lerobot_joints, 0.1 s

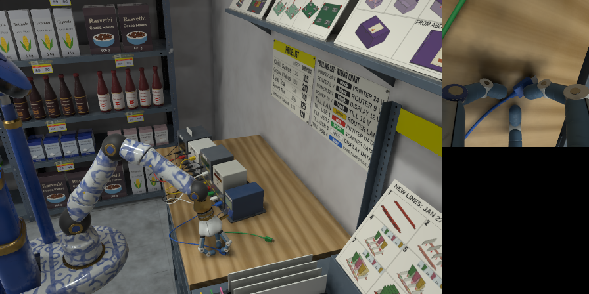R joints 4 29 -34 98 13 41 77, 513 -296 855, 18 -27 -95, -47 -87 16, 27, tips 0 -21 133, 18 11 132, -19 11 132. Torso joints 388. Base. Camera 114 -1173 1790, 38 80 -46, 90 -43 -2
{"j1.pos": 3.7, "j2.pos": 28.8, "j3.pos": -34.1, "j4.pos": 97.7, "j5.pos": 12.6, "j6.pos": 40.9, "j7.pos": 76.6, "grip.pos": 19, "thumb_x.pos": 0.0, "thumb_y.pos": -21.4, "thumb_z.pos": 132.6, "index_x.pos": 17.9, "index_y.pos": 10.6, "index_z.pos": 132.1, "middle_x.pos": -19.1, "middle_y.pos": 10.8, "middle_z.pos": 132.3, "t1.pos": 388.2, "forward.pos": 0.0, "left.pos": 0.0, "turn_left.pos": 0.0}

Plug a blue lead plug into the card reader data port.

{"j1.pos": 3.6, "j2.pos": 29.1, "j3.pos": -34.2, "j4.pos": 97.6, "j5.pos": 12.6, "j6.pos": 40.8, "j7.pos": 76.7, "grip.pos": 20, "thumb_x.pos": 0.0, "thumb_y.pos": -21.4, "thumb_z.pos": 132.6, "index_x.pos": 20.3, "index_y.pos": 11.3, "index_z.pos": 134.5, "middle_x.pos": -19.7, "middle_y.pos": 10.9, "middle_z.pos": 132.5, "t1.pos": 388.0, "forward.pos": 0.0, "left.pos": 0.0, "turn_left.pos": 0.0}
